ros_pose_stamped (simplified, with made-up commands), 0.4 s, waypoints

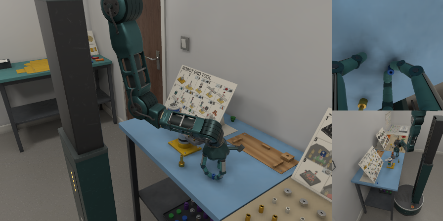R 296 -249 868, 0 0 -100, -90 -43 0, 40, tips 0 -56 152, 13 8 154, -12 7 153. Base. Camera -280 -812 1529, 48 76 -44, 84 -55 -2
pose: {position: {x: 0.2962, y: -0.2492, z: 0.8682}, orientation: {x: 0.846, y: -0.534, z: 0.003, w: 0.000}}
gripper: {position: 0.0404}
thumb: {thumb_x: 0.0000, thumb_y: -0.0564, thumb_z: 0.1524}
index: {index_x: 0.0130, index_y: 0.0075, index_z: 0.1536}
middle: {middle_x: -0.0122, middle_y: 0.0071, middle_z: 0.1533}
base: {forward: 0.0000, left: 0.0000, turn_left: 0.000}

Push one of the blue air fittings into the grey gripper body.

pose: {position: {x: 0.2973, y: -0.2446, z: 0.9154}, orientation: {x: 0.843, y: -0.538, z: 0.003, w: 0.001}}
gripper: {position: 0.0253}
thumb: {thumb_x: 0.0000, thumb_y: -0.0565, thumb_z: 0.1518}
index: {index_x: 0.0055, index_y: 0.0028, index_z: 0.1496}
middle: {middle_x: -0.0062, middle_y: 0.0030, middle_z: 0.1493}
base: {forward: -0.0001, left: 0.0000, turn_left: 0.000}
